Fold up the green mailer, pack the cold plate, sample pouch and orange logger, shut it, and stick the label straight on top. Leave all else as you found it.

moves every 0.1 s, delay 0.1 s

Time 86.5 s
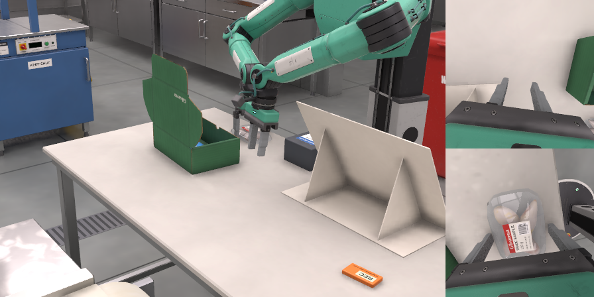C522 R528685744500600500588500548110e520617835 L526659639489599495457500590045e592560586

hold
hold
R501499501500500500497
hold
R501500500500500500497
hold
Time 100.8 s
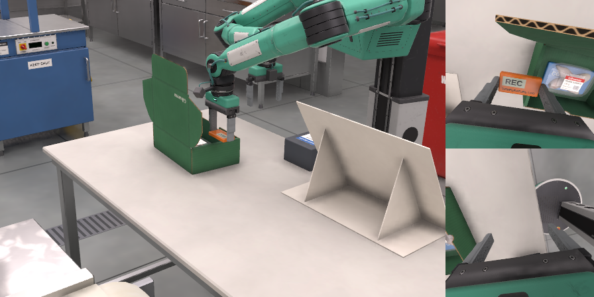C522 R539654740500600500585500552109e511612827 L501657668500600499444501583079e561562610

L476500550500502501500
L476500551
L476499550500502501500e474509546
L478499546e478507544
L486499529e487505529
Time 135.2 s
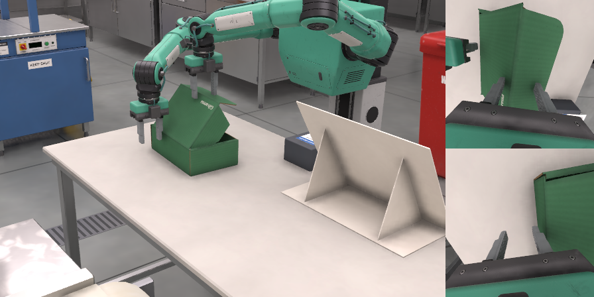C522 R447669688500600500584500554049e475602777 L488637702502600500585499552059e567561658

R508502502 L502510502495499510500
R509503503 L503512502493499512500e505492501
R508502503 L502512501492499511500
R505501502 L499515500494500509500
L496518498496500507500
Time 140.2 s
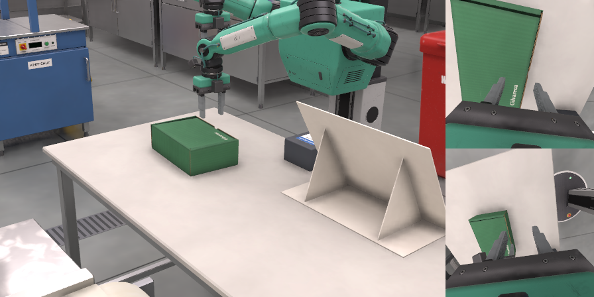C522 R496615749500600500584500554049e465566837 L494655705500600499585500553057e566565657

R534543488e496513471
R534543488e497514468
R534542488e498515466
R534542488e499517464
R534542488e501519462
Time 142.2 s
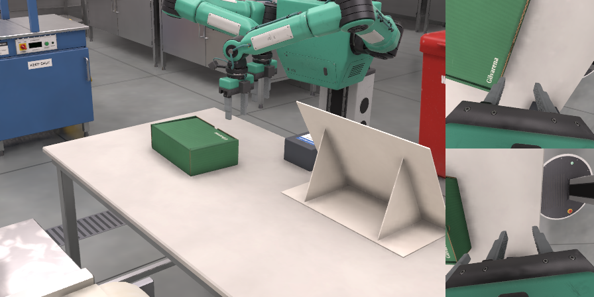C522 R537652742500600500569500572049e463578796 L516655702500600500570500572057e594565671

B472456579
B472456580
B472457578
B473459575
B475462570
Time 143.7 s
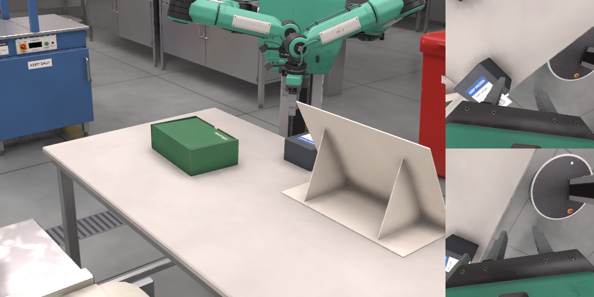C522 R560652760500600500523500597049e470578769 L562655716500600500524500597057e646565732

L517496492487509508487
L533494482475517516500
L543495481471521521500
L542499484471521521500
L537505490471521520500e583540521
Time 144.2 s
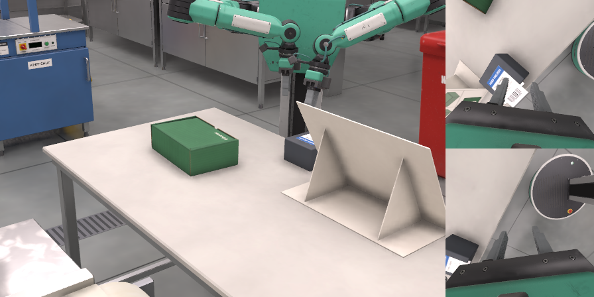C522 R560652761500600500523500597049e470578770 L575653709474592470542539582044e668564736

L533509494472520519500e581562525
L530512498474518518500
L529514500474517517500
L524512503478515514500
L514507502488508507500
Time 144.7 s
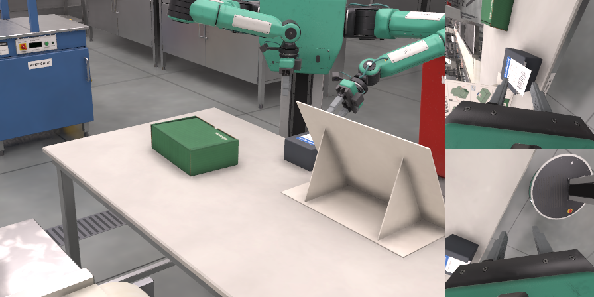C522 R560652761500600500523500597049e470578770 L592660706434556449542583537044e709592751

hold
L498500500
L499500500
L498501498
L492506490500499500500
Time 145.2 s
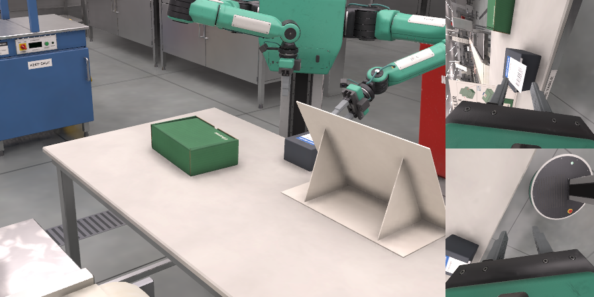C522 R560652761500600500523500597049e470578770 L594661707430550449540586530044e716600757

L486511485
L485512485500499500500
L486509489
L488507492
L491505494
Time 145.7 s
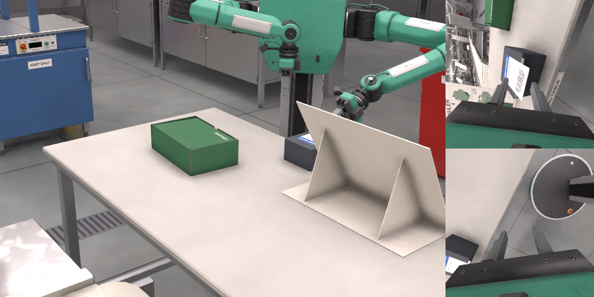C522 R560652761500600500523500597049e470578769 L588667700431550448540586530044e710604751

L495502497
hold
hold
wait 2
R479500492501504499460 L499499502500500500460
R460501483502509499460 L499499501500500500460
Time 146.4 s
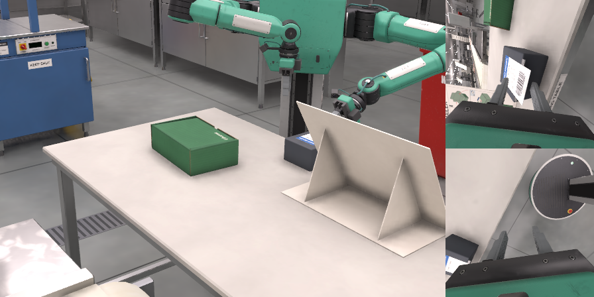C522 R560652761500600500523500597049e470578769 L586668698431550448540587530044e707605749

R450502480502511499460 L498499501499500500460
R451502480501510499500
R452501479501510499500
R452501479502510499500 L501504503
R452501479502510499500e474505527 L501497502
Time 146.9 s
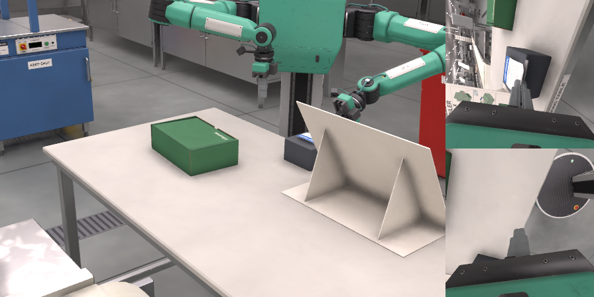C522 R536653751503600503540496592000e450583784 L586666698430548447538588529000e708606749

R452501479502511499500 L500489502502500498500
R453500479502511499500 L499476501
R452501480502510499500 L498468500
R452501480502510499500 L497464499
R452501480501510499500 L495464499e493468498
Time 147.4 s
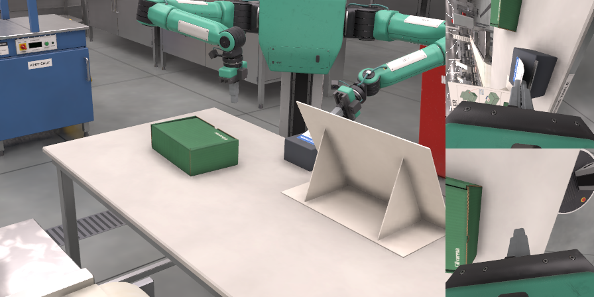C522 R511654739506600506556491582000e438587797 L585658698431550448539587530000e707598749

R453501479501510500500e492503511 L483471500e485474491
R452501479502511500500e495502508 L468479502500501500500e473483481
R453501479502511499500e497503504 L455488503
R452502479502510499500e498505502 L447492504500501500500
R453501479501510499500e499506500 L443494505499502500500
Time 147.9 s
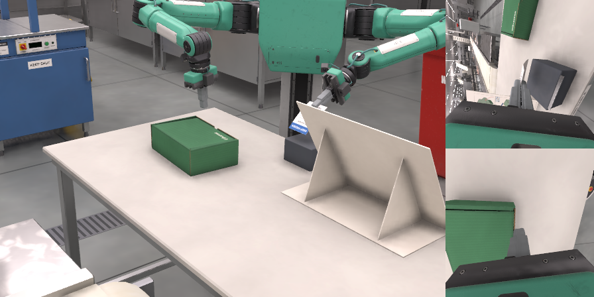C522 R485654728510599508571487569000e434589804 L573645698431550448540587530000e697587742

R453501479501510499500e501505497 L443494505499502500500
R453501479501510499500e504503492 L444495506
R457500481502510500500e506504489 L444495506500501500500
R474499489 L444494505500502500500
R492499497500502501500 L444494505
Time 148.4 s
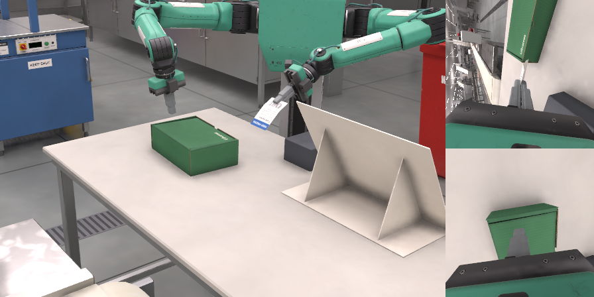C522 R460656716515598510582482554000e434591803 L542643700429550450541586529000e669586730

L445495506500502501500
R502498501 L445496506e443499495
L445498505500501500500e444500498
L444499505499501500500e444503501
L444502505500502500500e443506504
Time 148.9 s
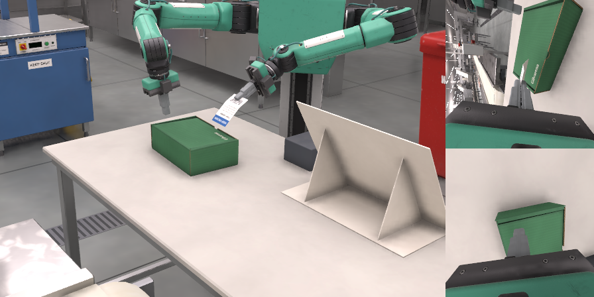C522 R458656716514599510583483553000e435591802 L511641702428550452542586528000e640585726

L445504505e445508507
L446505505500501501500e445510510
L449505505499502501500
L468503503
L490500502
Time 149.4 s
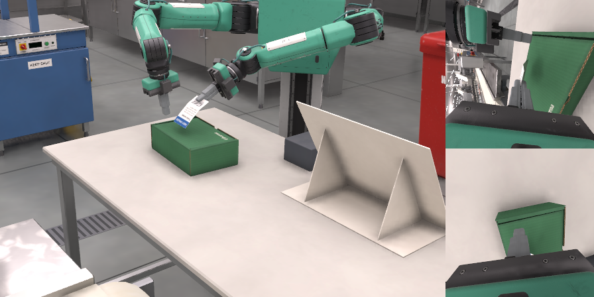C522 R458656715514599509583483553000e435591802 L481644705427550454543586527000e611588731

hold
hold
hold
hold
L501500500
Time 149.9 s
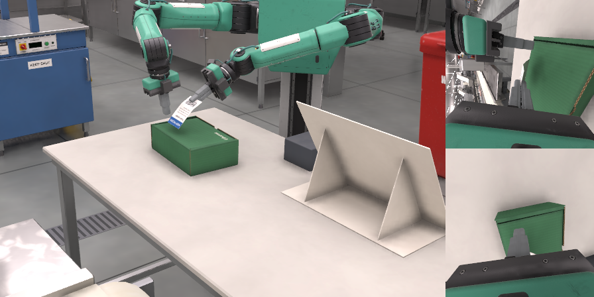C522 R458656715514599509583483553000e435591802 L479644705426550454543587526000e608589731

hold
L503499500
hold
hold
hold
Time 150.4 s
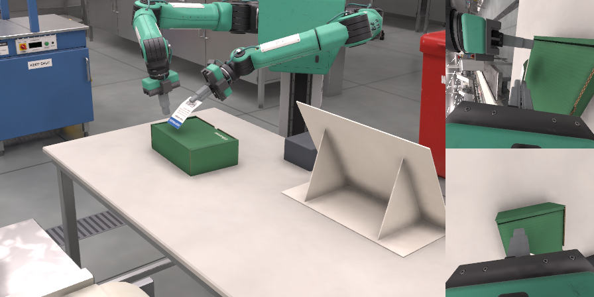C522 R458656715514599509583483553000e435591802 L479644705426550454543587526000e609589731

R505500494 L503505500
R510500488 L504511498
R513501485 L506514496
R512501485 L506513497500499500500
R511501486 L507512501
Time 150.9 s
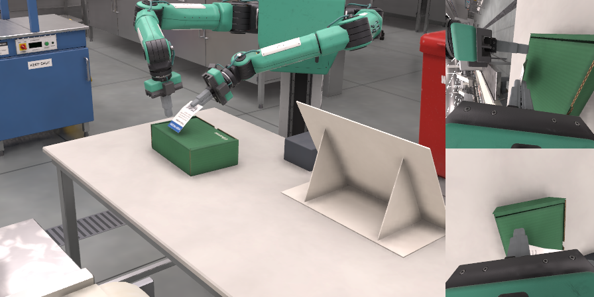C522 R460656711514599510583483553000e437592798 L480648704426550455543587526000e609592731

R511500487 L507512504
R512501486 L508511505
R512501486 L507512505
R510503487 L507513504
R509506488 L506513504
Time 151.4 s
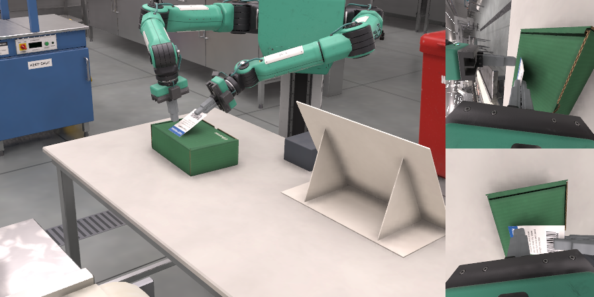C522 R466657703514599510583483553000e443593790 L483655705427550454543587526000e612598729

R509509489 L505513504
R508510490 L504512503e501510500
R505510495e508505491 L503508502e499505499
R502508499
R501506501
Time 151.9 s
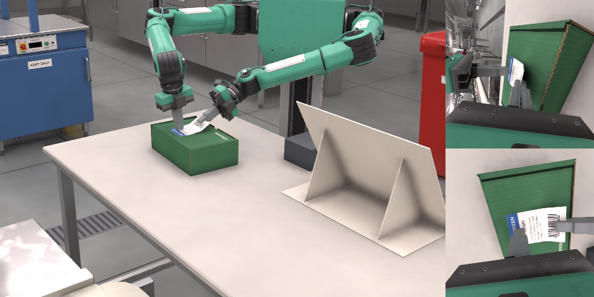C522 R469663697514598510583483553000e448595784 L485662706427550454543587526000e613604729

R502506502
R502504501
hold
hold
L501498501500500500516
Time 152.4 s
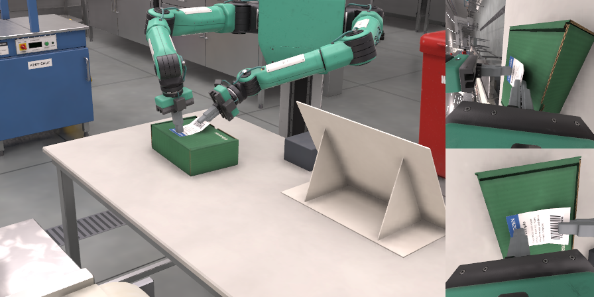C522 R469664697514599509583483553000e448596784 L485662706427550454542587526000e613604729

L501497501
L500496501
L502496502
L514497509
L527499517
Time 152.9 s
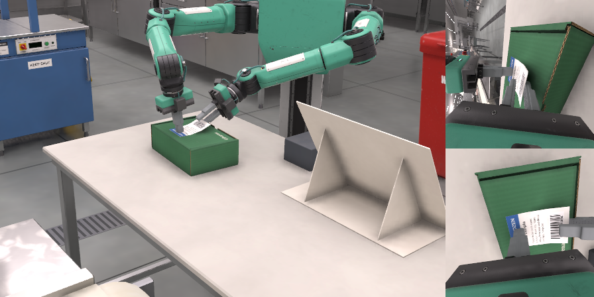C522 R469664697514599509583483553000e448596784 L485661707427550454542587526016e613603729

L534505520
L531513519
L519526512
R502504502 L506535504e501528502
R505504504 L497527499e494519503
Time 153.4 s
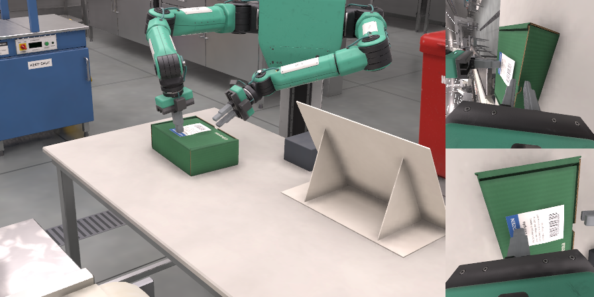C522 R469664697514599509583483553000e448596784 L498667715427550454542587526016e625609726

R510504507 L494511497
R515504510 L497502498
R518504512
R519505512501500499500
R518504512
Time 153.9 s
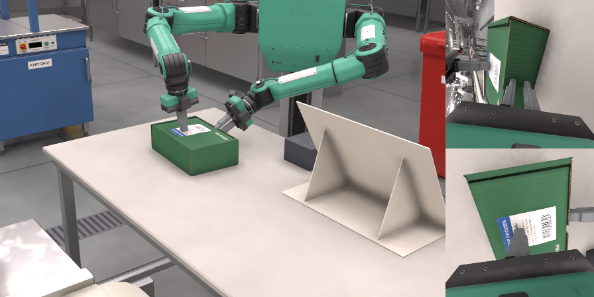C522 R474664700513599508583484553000e447595785 L497674714426549454542587526016e624614727

R519504513
R520505513
R520504513
R520504513
R519504513
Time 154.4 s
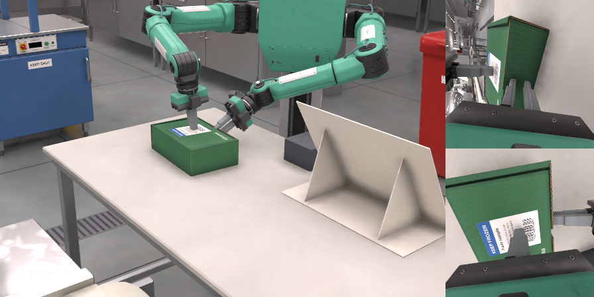C522 R481665705513599508584485552000e445594787 L497674714426549454542587526016e624614727

R519504513
R519504513
R518501512 L500500499
R511488507 L503498501
R503476502 L505496503
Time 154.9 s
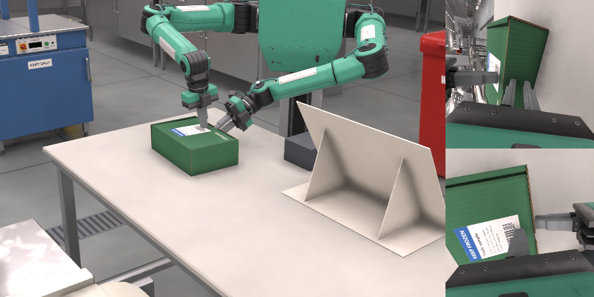C522 R489665710514599509584484552000e444594789 L497674714426550454542587526016e624614727

R500477500 L505496503
hold
hold
R500499500
R499496501499500500540 L503497499501500499540
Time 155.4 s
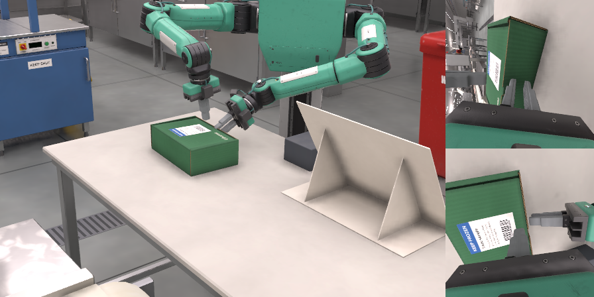C522 R490658710514599510583483553000e444591789 L498673715427550454543587526016e625613727

R493483504498500503540 L516488492504500495540
R485469506496500505540e495481510 L529479484506500490540
R482462507496500506540e494479513 L536473480508500487520
R481462508496500507526 L537473480509500486500
R480463507496500507500 L537474479509500486500
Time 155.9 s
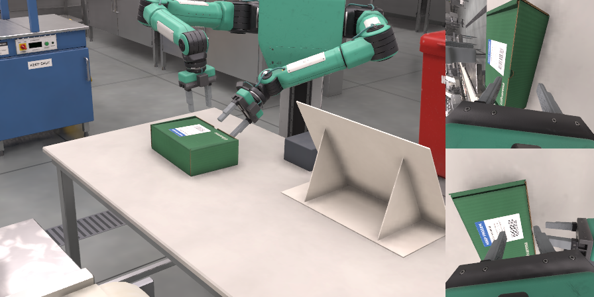C522 R484648712509599505584490553065e441585794 L508666709434562458553579533070e629595726

R482466506496500506500 L535475480508500487500
R490477504497500504500 L523482487505500492500
R498491503499500502500
R501499501
hold
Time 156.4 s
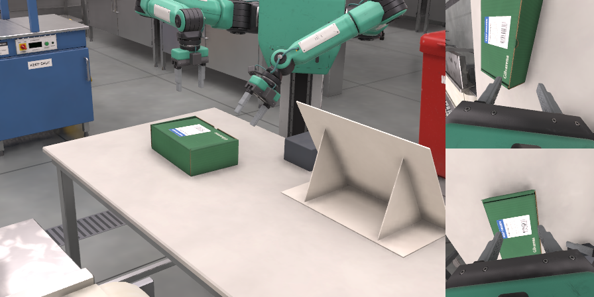C522 R477634715500600499584500554070e438579800 L521656701445576466565565540070e632570730

hold
hold
R503498501 L502498502
R503498501 L502499502
L502499502
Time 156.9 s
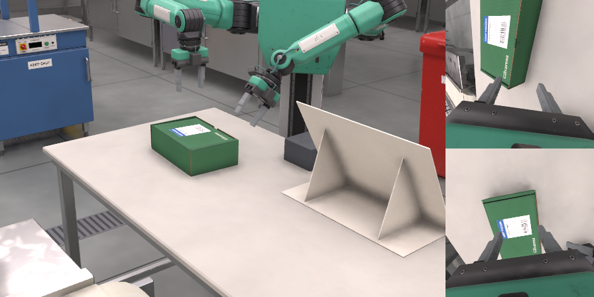C522 R477635715500600500584500553070e438579800 L521657701445576466565564540070e632570730

hold
hold
hold
hold
hold
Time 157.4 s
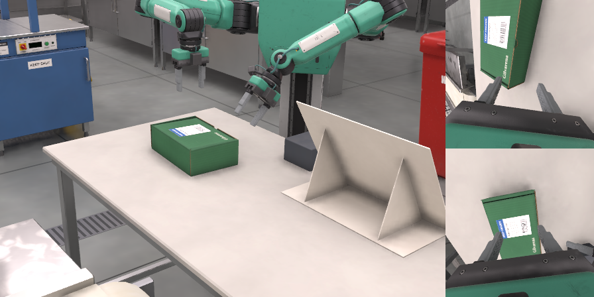C522 R477635715500600500584500553070e439579800 L521656701445576466565564541070e632570730

hold
hold
hold
hold
hold
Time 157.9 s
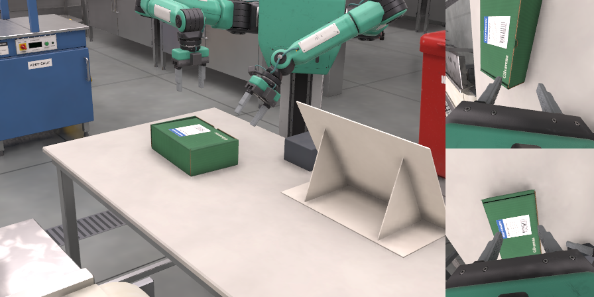C522 R477635715500600500584500553070e439579800 L521656701445576466565564541070e632570730

done
